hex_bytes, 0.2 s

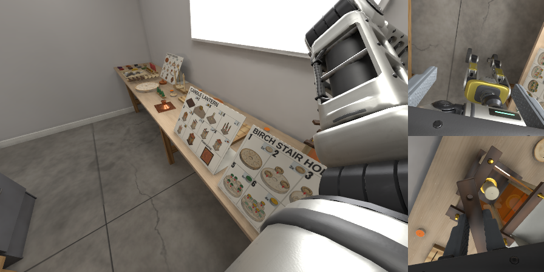R 515 280 407, 0 100 0, -17 0 -99, 21. L -277 -43 45, 0 100 0, 82 0 57, 110. Base. Head -35 40. Camera 1371, 0 64 77, 100 0 0

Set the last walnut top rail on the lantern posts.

8398AD8017FE8024C7FF3800800800800800800000800800800800800
